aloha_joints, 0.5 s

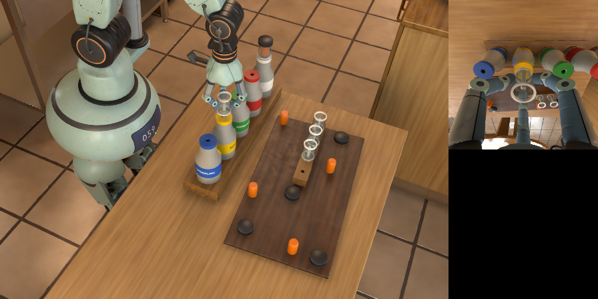R joints -8 2 134 -1 40 -52, 321 46 242, 0 0 -100, 49 87 0, 32, tips 0 -23 146, 21 12 146, -21 12 146. Torso joints 318. Base. Camera 725 -801 1145, -28 59 -76, 90 44 1
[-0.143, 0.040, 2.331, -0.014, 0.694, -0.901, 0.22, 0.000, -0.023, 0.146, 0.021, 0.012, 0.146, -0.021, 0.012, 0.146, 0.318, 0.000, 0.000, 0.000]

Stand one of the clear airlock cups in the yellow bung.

[-0.143, 0.090, 2.354, -0.015, 0.620, -0.900, 0.12, 0.000, -0.014, 0.142, 0.009, 0.006, 0.140, -0.009, 0.005, 0.141, 0.318, 0.000, 0.000, 0.000]
